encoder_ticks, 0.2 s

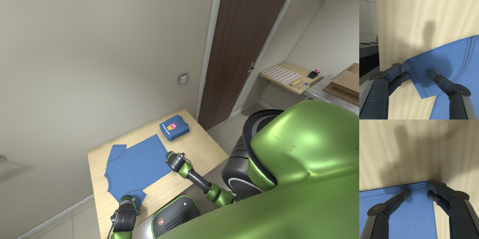R joints -22 -24 117 -18 -57 -151, 363 -140 878, 0 0 -100, -100 4 0, 31, tips 0 -25 145, 12 24 147, -12 24 147. L joints -28 -39 125 -26 -54 -137, 267 166 878, 0 0 -100, 100 10 0, 31, tips 0 25 145, 12 -23 146, -12 -24 146. Torso joints 737. Base. Camera 95 -38 1737, 54 -32 -78, -50 -86 0
1803,1780,3376,1843,1399,328,31,0,-25,145,12,24,147,-12,24,147,1731,1604,3469,1752,1435,490,31,0,25,145,12,-23,146,-12,-24,146,737,0,0,2048

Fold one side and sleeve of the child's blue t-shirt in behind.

1807,1784,3372,1847,1398,323,9,0,-10,139,12,12,143,-12,12,143,1740,1608,3465,1758,1438,479,5,0,7,138,12,-9,142,-12,-11,142,737,0,0,2048
